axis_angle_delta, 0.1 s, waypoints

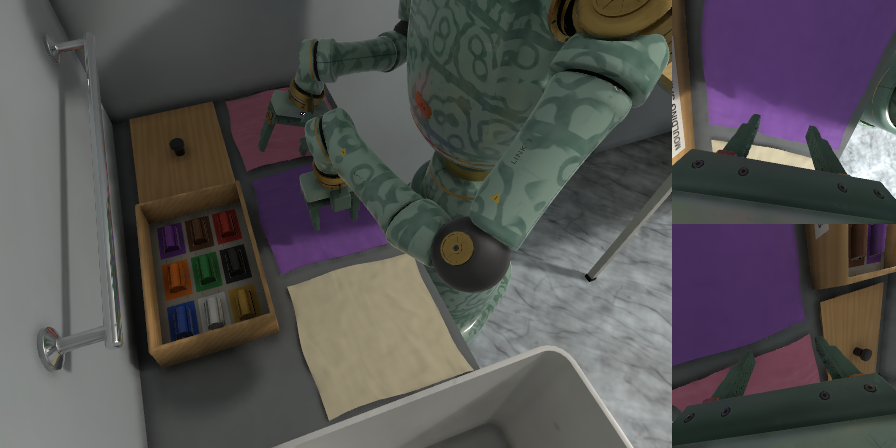R 390 -136 71, 42 -2 -91, 91 -3 42, 84. L 353 74 62, -1 0 -100, -100 4 1, 64. Base. Camera 540 583 782, -21 -55 -81, -94 35 -1

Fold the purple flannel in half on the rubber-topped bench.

right position: -0.8 1.2 -0.2; rotation: 0.00 1.00 -0.04 5.5; gripper: 7.7
left position: 0.0 0.1 0.0
base: 0.0 0.0 0.0
